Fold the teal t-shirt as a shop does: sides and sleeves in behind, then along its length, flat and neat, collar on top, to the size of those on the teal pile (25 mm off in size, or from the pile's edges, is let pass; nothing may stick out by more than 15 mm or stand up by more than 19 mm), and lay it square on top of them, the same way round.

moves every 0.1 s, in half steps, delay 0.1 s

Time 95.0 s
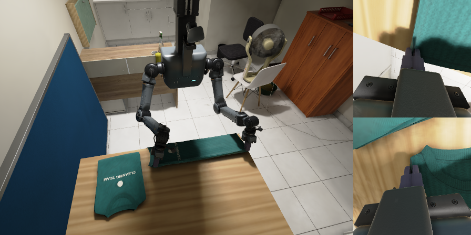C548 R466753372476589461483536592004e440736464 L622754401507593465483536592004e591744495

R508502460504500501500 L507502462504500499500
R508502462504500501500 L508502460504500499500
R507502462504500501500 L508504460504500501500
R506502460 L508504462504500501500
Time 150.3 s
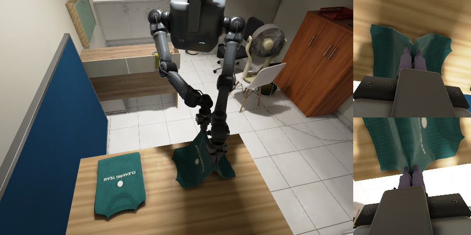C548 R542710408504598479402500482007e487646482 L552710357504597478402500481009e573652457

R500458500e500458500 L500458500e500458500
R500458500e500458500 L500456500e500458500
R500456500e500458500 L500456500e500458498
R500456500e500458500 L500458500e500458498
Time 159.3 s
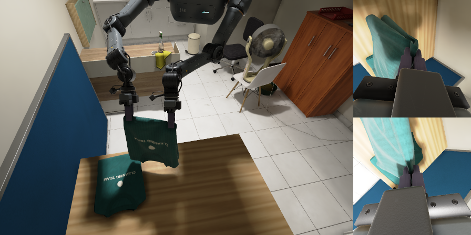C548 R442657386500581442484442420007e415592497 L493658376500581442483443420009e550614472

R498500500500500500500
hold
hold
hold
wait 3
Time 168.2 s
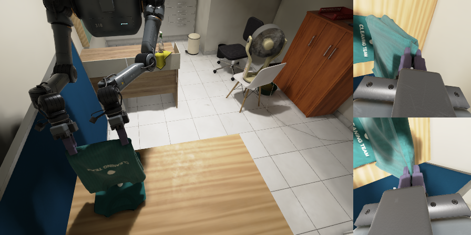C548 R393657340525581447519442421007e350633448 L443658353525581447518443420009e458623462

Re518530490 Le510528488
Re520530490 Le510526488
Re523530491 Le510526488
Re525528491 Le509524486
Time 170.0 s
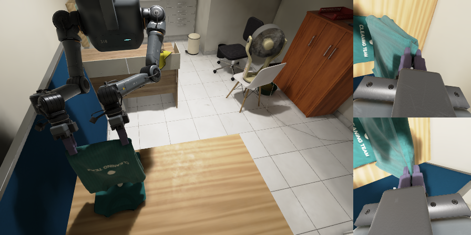C548 R393657340525581447519442421007e362648443 L444658353525581448518443420009e463637455

R500498500e513512495 Le505510493
Re517512494 Le506510491
Re521516492 Le508514490
Re523518491 Le508516488
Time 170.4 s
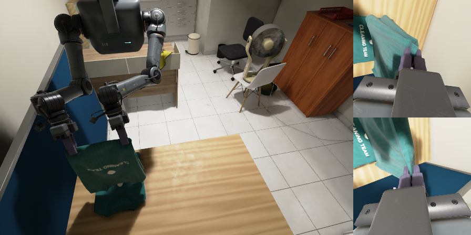C548 R393657340525581447519442421007e365650442 L444658353525581448518443420009e464639453

Re525518491 Le507516486
R500496498e524518489 Le509518486
Re524518489 Le509518486
Re522518489 Le507518486
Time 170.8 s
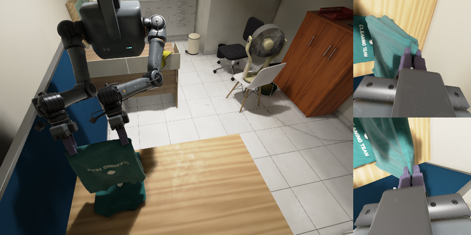C548 R393657340525581447519442421007e371654440 L444658353525581448518443420009e466643451

R500500500e522518489 Le507516486
Re520518490 Le508518488
R500500500e518516490 Le506518489
Re516514491 Le504516489
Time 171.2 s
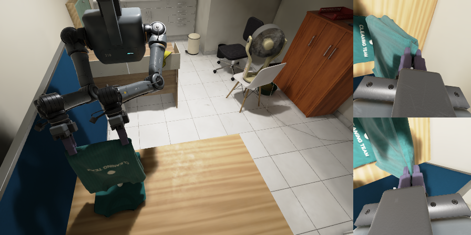C548 R393657340525581447519442421007e376658438 L444658353525581448518443420009e468647448

Re513514491 Le502514491
R500500500e509510494 L500500500e501510494
Re505508495 Le501508496
R500502500e503506495 L500502498e499506496
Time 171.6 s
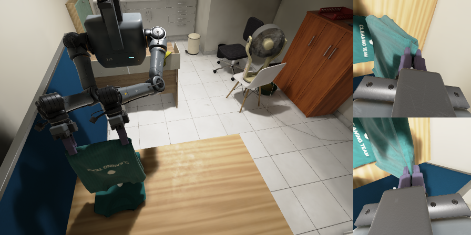C548 R393657340525581447519442421007e379661436 L444658353525581448518443420009e469650446

Re502506498
L500500500
hold
hold
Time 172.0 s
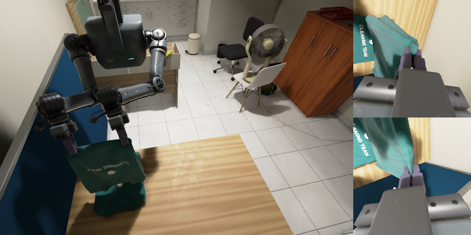C548 R393657340525581447519442421007e380662435 L444658353525581448518443420009e469651445

hold
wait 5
R499500496498500500500 L499500496
R500500490 L500500492498500500500
R499500484496500499500 L499500486496500499500
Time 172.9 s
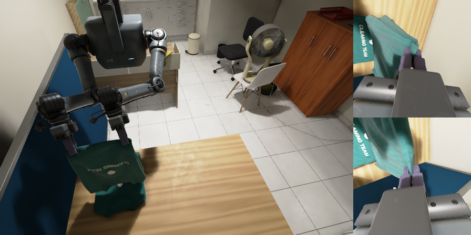C548 R393657340525581447519442421007e379662435 L444658352525581448518443420009e468651445

R500500480494500499500 L500502480494498499500
R499502476491500498500 L501502473491498498500
R500502469491500498500 L502502469489500498500
R501504465491500498500 L501502465489500498500
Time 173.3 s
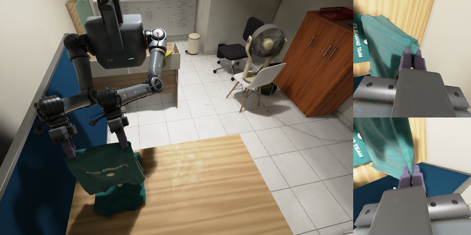C548 R393657336525578443518438423007e374663434 L444658348526579444518439423009e465651446

R501504463489498496500 L503504463489500498500
R501506463487498497500 L503504465487500497500
R501508467489500498500 L503506467487500497500
R501510467489500498500 L503508467487498498500
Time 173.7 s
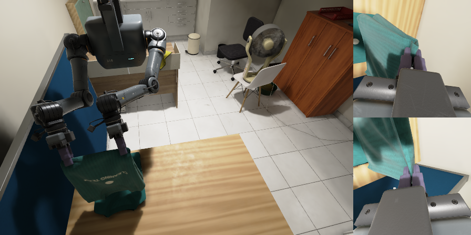C548 R393658328527573438517432428007e364663431 L444659340527574438517433428009e460651446

R501508467487500497500 L503508467487498498500
R502510469487500497500 L504508469487500498500
R504510471489500496500 L504508471489500496500
R506510470489500498500 L504508471489500496500e498500500
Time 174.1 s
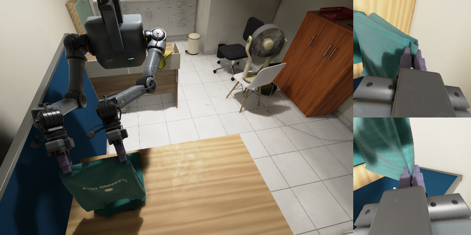C548 R393661320528567432516426434007e356664430 L445661333529568432516427434009e456651447

R504512471489498498500 L506510470489500498500e506500499
R505514473491500498500 L509516472492500500500e504498499
R505518474493500497500 L505518473494500499500
R505522474493500497500 L505520474493500497500
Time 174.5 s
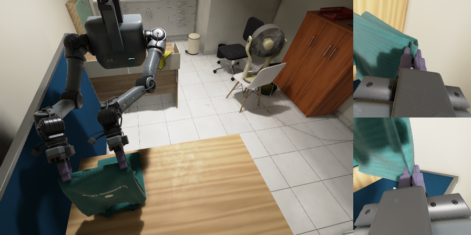C548 R394664314529562427515422439007e352663430 L446664326530562428515422439009e456650447

R505524474494500499500 L505522476491500498500
R508524478494500499500 L506524478492500500500e506500499
R506524480493500497500 L506524478494500499500e509496496
R505520483494500499500 L507520482496500499500e502494500
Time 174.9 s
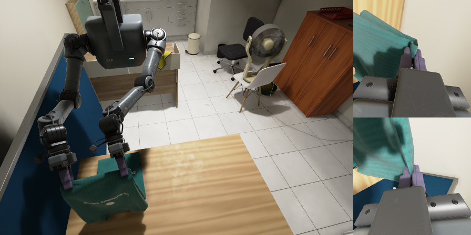C548 R396669308530559425514419443007e350662429 L447669321531558425514419443009e455649446

R503516487496500499500 L505518487496500499500e496494499
R502510491496500499500 L502512491e496496503
R501508496 L501506496498500500500e498500500
R502504498 L502502498e500500500
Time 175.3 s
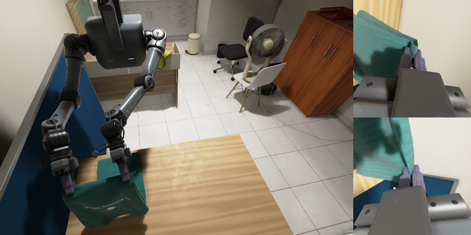C548 R396673305531556423513417446007e350663429 L448673318532556423513417445009e455647445

R500500498 Le498500500
hold
hold
hold
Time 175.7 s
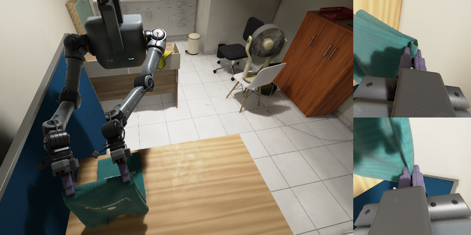C548 R397673305531555423513417446007e350663429 L448673318531556423513417445009e455647445

hold
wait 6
R500502500 L500502500
R500506500 L500506500
R500510500 L500510500
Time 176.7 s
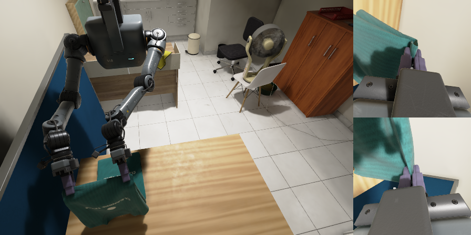C548 R397673305531555423513417446007e350663429 L448674318531556423513417445009e455647445

R498514502 L498514502
R499518504 L499518504
R499524506 L499524504
R497526507 L499526506
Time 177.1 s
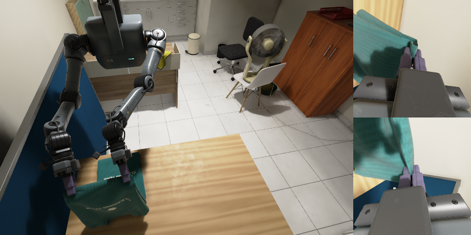C548 R396676306531555423513417446007e350664430 L448677318531556423513417445009e454648446

R498526509 L498526509
R496528511 L496526511
R497526513 L497526515
R495522517 L495522517
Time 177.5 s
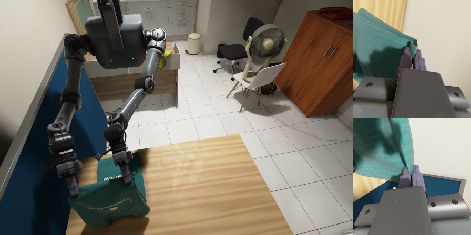C548 R396683308531555423513417446007e348668432 L447683320531556423513417445009e454652448

R496522519 L496524519
R495522524 L495522524
R493520524 L495520526
R493520526 L493522526
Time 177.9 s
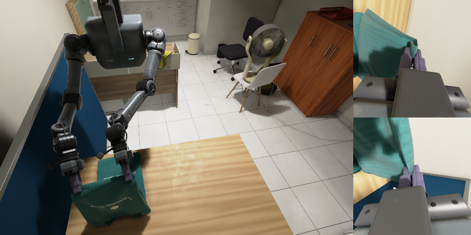C548 R395688312531555423513417446007e346673436 L446688325531556423514417445009e455659451

R493520526 L493522524
R495520524 L495520524
R495522524 L495520524
R495522524 L495520524498500498500e514526518
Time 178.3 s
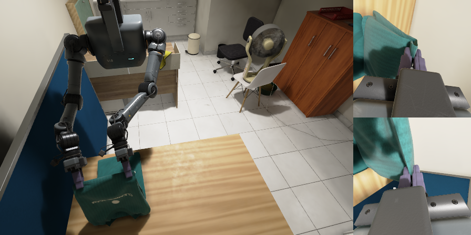C548 R394692318530555423513417446007e343678441 L445693330531556423513417445009e457666455

R493520524 L493520524
R495520524 L495520524
R494520522498500498500 L494522522
R495520524 L495520524
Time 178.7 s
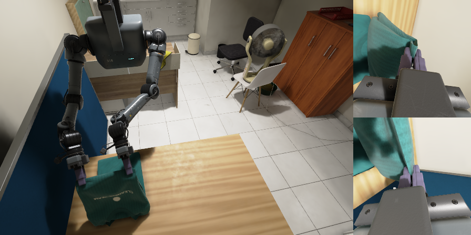C548 R392697323530555422513417446007e340682446 L444697336531555423513417446009e459671458

R493520524 L493520524
R493520524 L493520524498500500500
R495520524 L495520524
R495520524 L495520524
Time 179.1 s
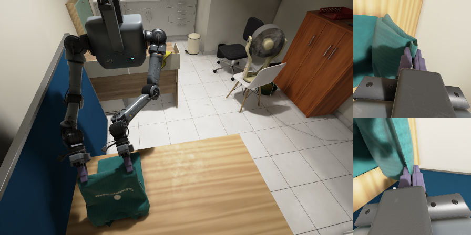C548 R391701328531554422512416447007e337686452 L442702341531555422513417446009e460676462

R495522524498500500500 L495520524
R494522522 L495520524
R495520524 L494520522
R493520524 L494520522498500498500
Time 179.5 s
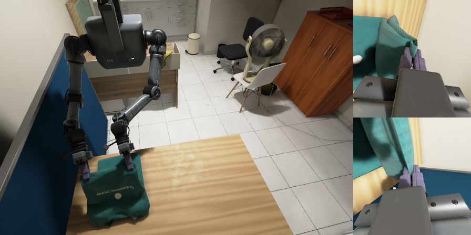C548 R390706334531554422513416447007e334689457 L441706346531555422513416447009e461680466

R492520522 L495520524
R494522522498500500500 L495522524e511514514
R496518521 L494520522
R497510513e499508516 L497510513498500500500
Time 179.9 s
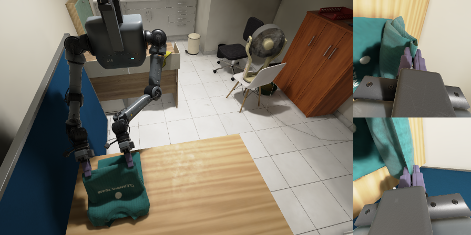C548 R388711339531554421513416447007e331691462 L440711352532554422513416447009e462683470

hold
hold
hold
hold
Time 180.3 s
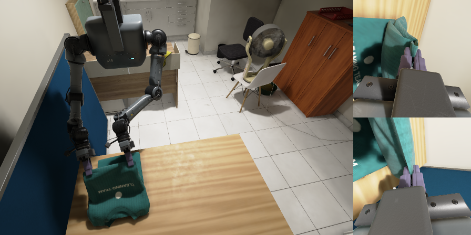C548 R388712341530553421513416448007e331692464 L439712353531553421513416448009e462684471

hold
hold
hold
hold
hold
hold
R500500500
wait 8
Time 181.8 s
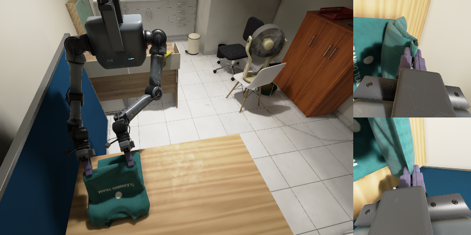C548 R388712341530553421513416448007e331692464 L439712353531553421513416448009e462684471

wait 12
Re525510511
Re547518519
R502500502e551518520
R500500500e551514518
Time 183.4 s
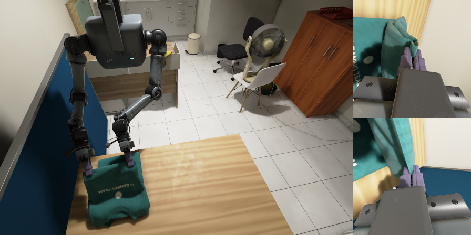C548 R388712341531554421513416448007e337694466 L439712353531553421513416448009e462684471

R500498498498500498500e533508512
Re511504506
hold
R498500500
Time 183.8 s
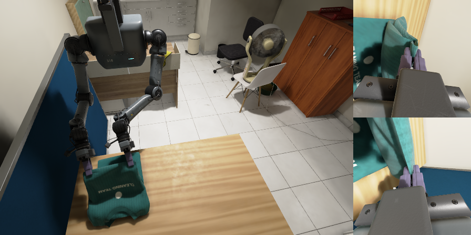C548 R388712341531553421512415448007e344696469 L439712353531553421513416448009e462684471

hold
R500500500
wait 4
R498508511 L498510511
R494518520 L496518519
R493524526 L493522526498500498500
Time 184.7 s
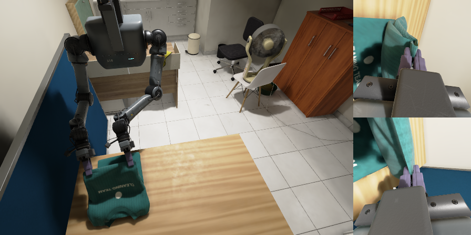C548 R388713341531553421512415448007e343697470 L439713354531553421513416448009e462685472

R495522524498500500500 L493522524
R494520522 L494520522
R495520524498500498500 L494520522498500500500
R495520524 L493522524
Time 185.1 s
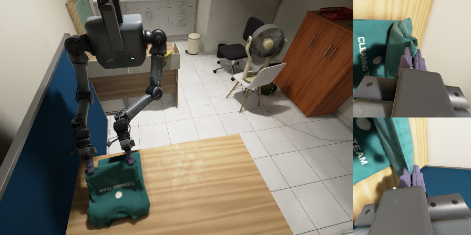C548 R386718347531552421512415449007e341699475 L438718359532552421512415449009e463687475

R495522524 L493522524
R494520522498500500500 L495520524498500498500
R494522522 L496520521
R495522524498500500500 L495522524498500500500
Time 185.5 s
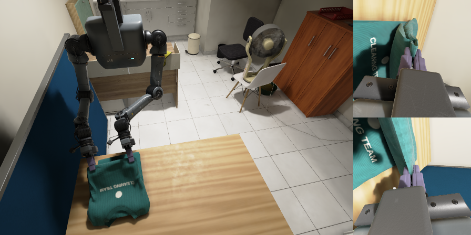C548 R385722352531551420512414450007e339700481 L437723365532551420512414450009e463690479

R495522524e497506527 L495522524e505508513
R492522522498500498500e499506527 L494522522e504506511
R494520522 L494522522498500500500e501508514
R494522522 L493522524e499508515
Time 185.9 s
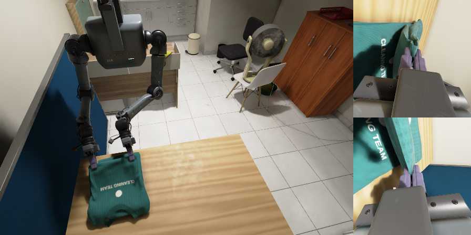C548 R384727357531550419512414451007e338701487 L436728370532551420512414450009e464692483

R495522524498500500500 L495522524498500498500
R495522524 L494522522
R494520520 L494522522
R496512511 L496512511498500500500
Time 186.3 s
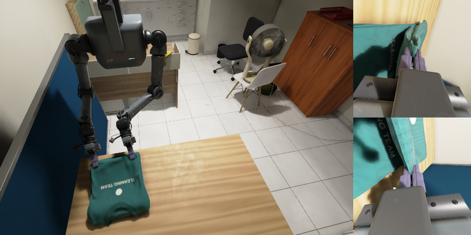C548 R383732362531550419512413451007e337701492 L434733375532550419511413451009e463694486

R499504504
hold
hold
hold
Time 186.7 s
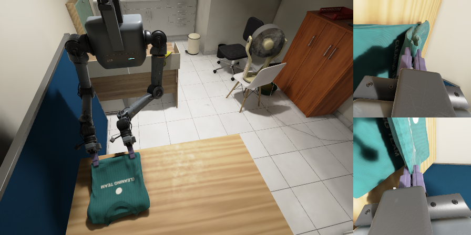C548 R382734364531549419511413452007e336702494 L434734376532549419511413452009e463694487

hold
R498510509498500498500 L498508511
R495520517 L496518519
R495526524498498500500 L493524526498500498500
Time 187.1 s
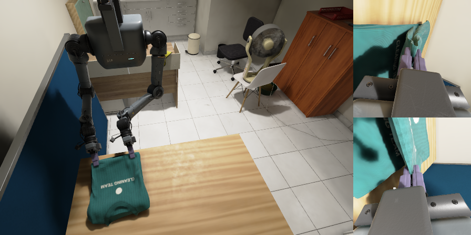C548 R382735365531549419511413452007e336702495 L433735377532549419511413452009e463695488

R495522524 L495524524
R494522522498500498500 L494524520498500500500
R494522520 L494522520498500500500
R496520519498500500500 L494520520498500500500
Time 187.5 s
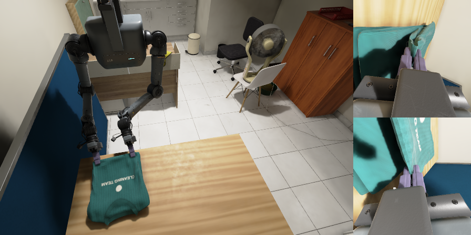C548 R381741370532548418511412453007e335702499 L432741382532548418511412453009e462696491

R495516515496500501500 L495518517
R497514513 L497514513498500498500e500502502
R498512511 L498510509
R499508506 L499506506
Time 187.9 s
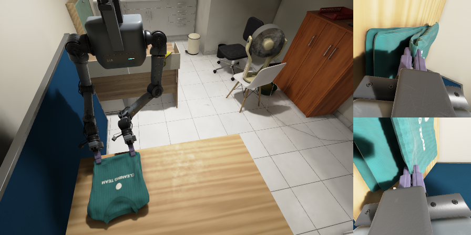C548 R380744373532546417511412455007e334702503 L431745386532547418510412454009e462697494

R499504504 L499506504
R498502502
L500500502
hold
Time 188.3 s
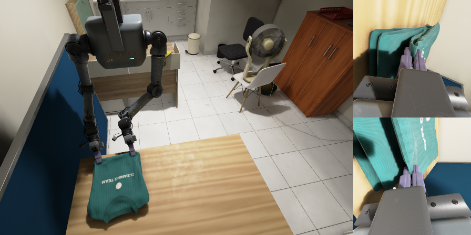C548 R380745374532546417511412455007e334702504 L431746387532547418510412454009e462697494

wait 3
R500502502 L498502502
R499502504 L499504504
R498504509 L497504507
R498506511 L498506509
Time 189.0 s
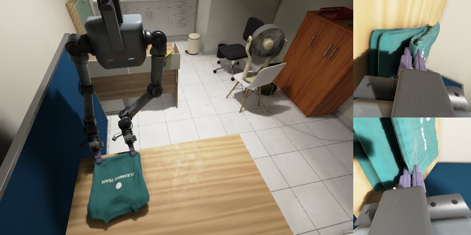C548 R380746374532546417511412455007e334702504 L431746387532547418510412454009e462697494

R498508511 L496506511
R498508511 L496508511
R496508511 L496508511
R496506511 L498506511
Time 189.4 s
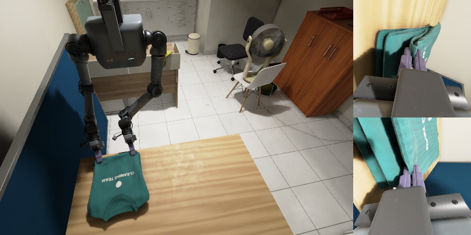C548 R379747377532546417511412455007e333701506 L430747389532547418510412454009e461698496

R498506511 L498506511
R498506509e506500511 L498506509
R499506506e506502509 L498506509
R499504504
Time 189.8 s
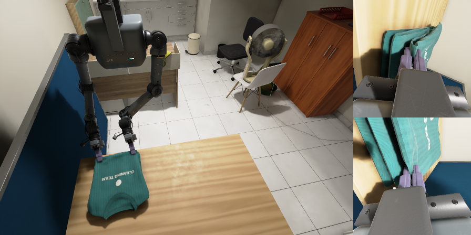C548 R379749379532546417511412455007e334701508 L430749391532547418510412454009e461698497

hold
hold
hold
L500500502
hold
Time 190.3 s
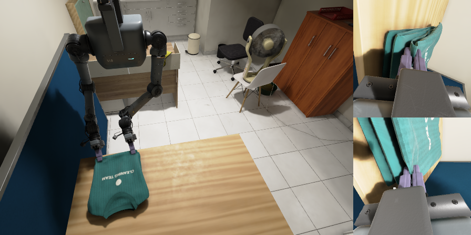C548 R378749379532546417511412455007e334701508 L430749392532547418510412454009e461698497

hold
hold
hold
R500500502
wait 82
R500496500 L500496500
R500492500 L500492500
R500492500 L500494500
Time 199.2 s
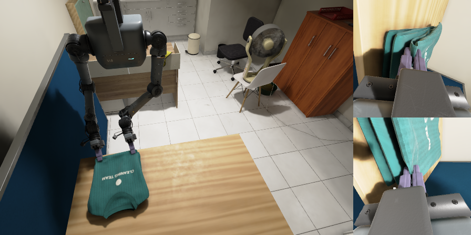C548 R379748379532546417511412455007e334701508 L430749392532547418510412454009e461698497

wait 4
L500500500500500500517
hold
hold
hold
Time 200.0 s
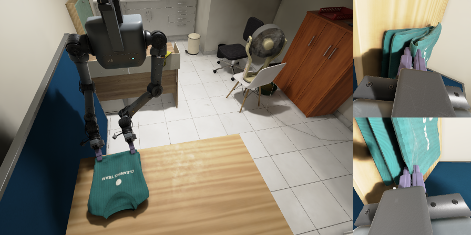C548 R379748379532546417511412455007e333701509 L430748392532547418510412454009e461698497

hold
hold
hold
L496500499498502502500
